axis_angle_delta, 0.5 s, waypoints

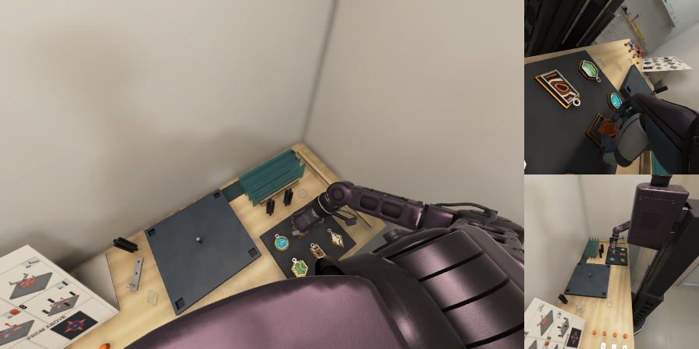R 275 -213 885, 17 5 -98, -26 97 0, 14, tips 14 21 91, 14 57 92, 5 37 56, -8 35 50, -18 34 45. Base. Camera 115 -26 1555, 50 -17 -85, -33 -95 0

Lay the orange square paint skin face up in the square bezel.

position: -0.1 0.0 -0.6; rotation: -0.14 0.25 -0.96 0.2; gripper: 0.0; thumb: 0.0 0.4 -0.1; index: 0.0 -0.5 -0.1; middle: 0.0 0.0 0.0; ring: 0.0 0.0 0.0; little: 0.0 0.0 -0.1
base: 0.0 0.0 0.0
